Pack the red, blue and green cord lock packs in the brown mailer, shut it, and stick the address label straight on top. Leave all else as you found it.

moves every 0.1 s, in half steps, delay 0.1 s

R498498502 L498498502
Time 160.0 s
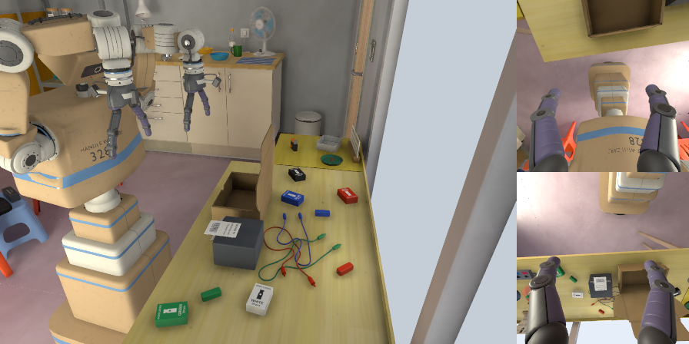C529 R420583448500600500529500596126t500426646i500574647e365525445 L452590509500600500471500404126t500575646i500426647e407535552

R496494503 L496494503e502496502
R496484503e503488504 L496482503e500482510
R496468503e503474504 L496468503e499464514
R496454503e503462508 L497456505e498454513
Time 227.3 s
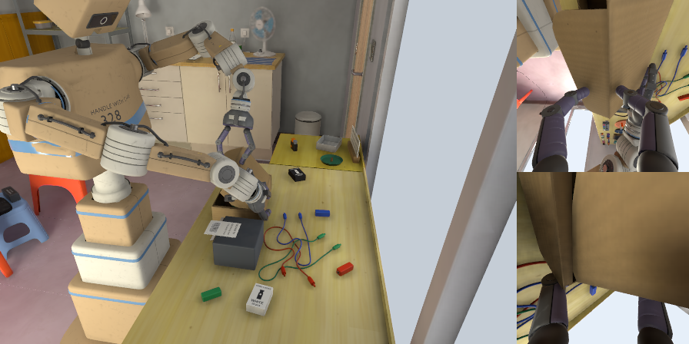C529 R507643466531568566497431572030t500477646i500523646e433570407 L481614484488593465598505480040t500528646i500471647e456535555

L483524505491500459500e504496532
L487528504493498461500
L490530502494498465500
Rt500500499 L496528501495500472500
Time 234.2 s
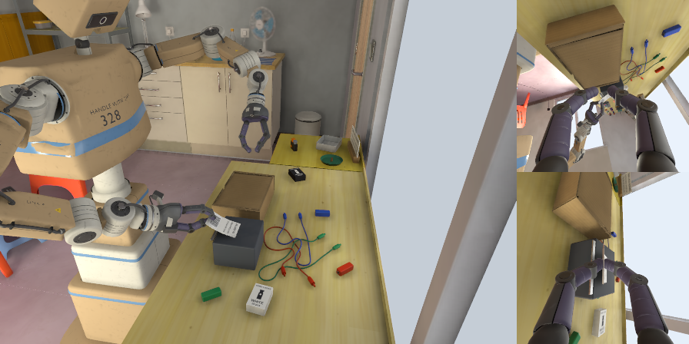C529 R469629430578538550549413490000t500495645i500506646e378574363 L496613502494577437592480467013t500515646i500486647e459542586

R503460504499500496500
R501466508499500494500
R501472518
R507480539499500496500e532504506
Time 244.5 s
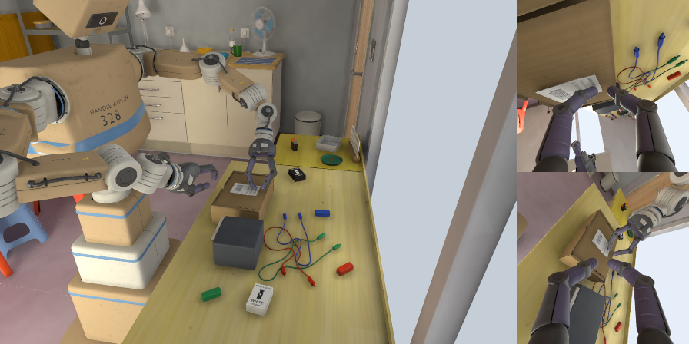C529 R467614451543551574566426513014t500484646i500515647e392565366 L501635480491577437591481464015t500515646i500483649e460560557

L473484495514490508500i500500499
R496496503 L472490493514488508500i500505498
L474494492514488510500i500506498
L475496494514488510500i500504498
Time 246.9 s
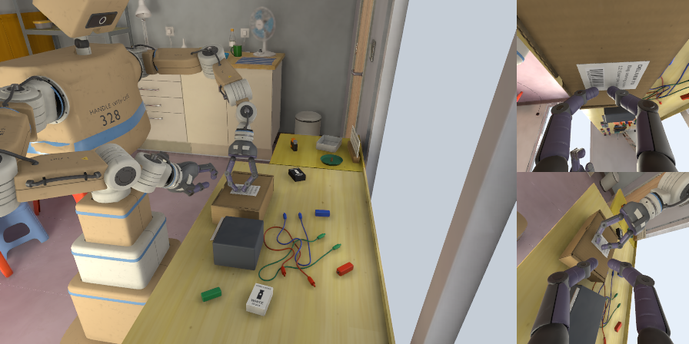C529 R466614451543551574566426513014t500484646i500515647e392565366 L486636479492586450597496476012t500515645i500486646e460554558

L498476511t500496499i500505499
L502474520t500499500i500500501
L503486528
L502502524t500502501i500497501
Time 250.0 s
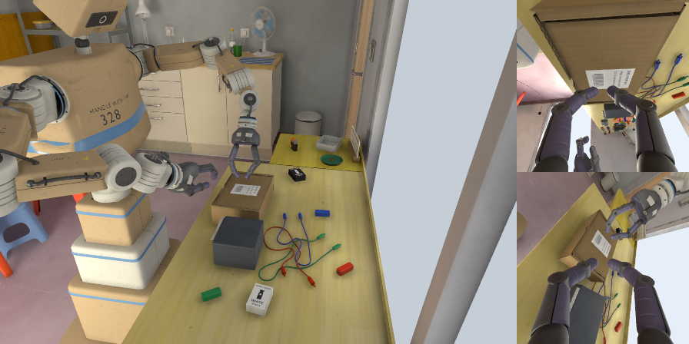C529 R467614451543551574566426513014t500484646i500515647e392565366 L488630488491587451597496476013t500515647i500485647e461548566

hold
L498496502
hold
Rt500495500i500505500 L498496502t500505500i500495500
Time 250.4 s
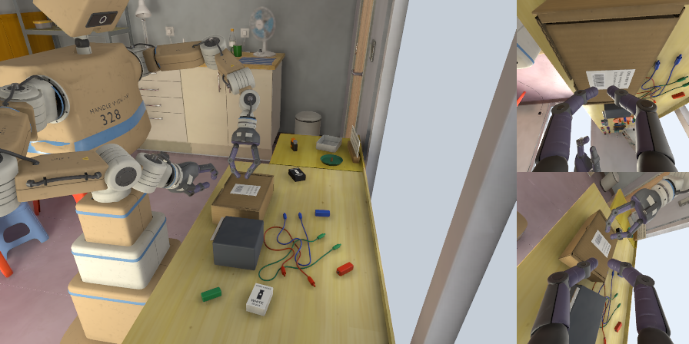C529 R467614451543551574566426513014t500484646i500515647e392565366 L488629489491587451597496476013t500515647i500485647e461548567

Rt500483500i500517500 L500492510t500517500i500483500
Rt500473500i500527500 L502484520t500528500i500473500
L504472536t500522499
L509462551
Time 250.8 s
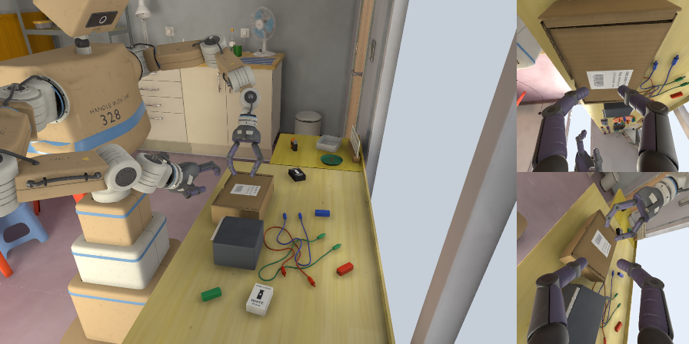C529 R467614451543551574566426513054t500463647i500534647e392565366 L488628491491587451597496476053t500536647i500466647e461547568

L512452567
L513444575
L513446571
L510456557
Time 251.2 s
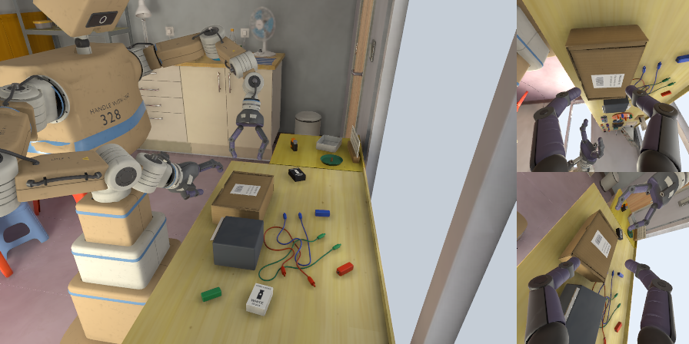C529 R467614451543551575566426513069t500457646i500542647e392565366 L492618505492587451597496476068t500543646i500458647e460541579

L507468541
L503478526
L500488512
hold
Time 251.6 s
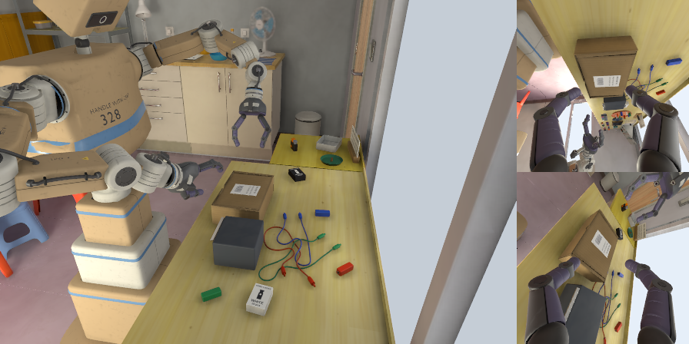C529 R467614451543551574566426513070t500456646i500543647e392565366 L493612512491587451597496476069t500543646i500458647e458537585

hold
hold
hold
hold
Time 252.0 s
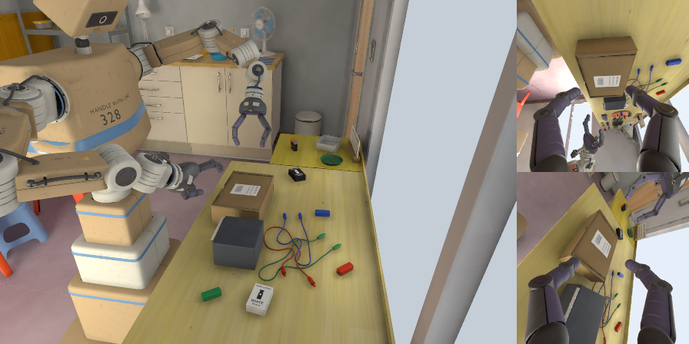C529 R467614451543551574566426513070t500456646i500543647e392565366 L493612512491587451597496476069t500543646i500458647e457536585

hold
hold
hold
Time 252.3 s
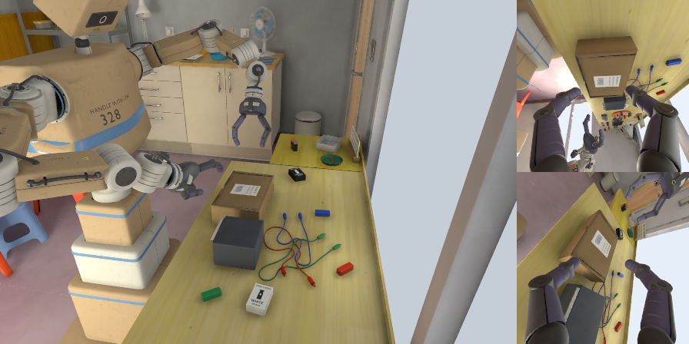C529 R467614451543551574566426513070t500456646i500543647e392565366 L493612512491587451597496476069t500543646i500458647e457536585

hold
hold
hold
L498498502
done
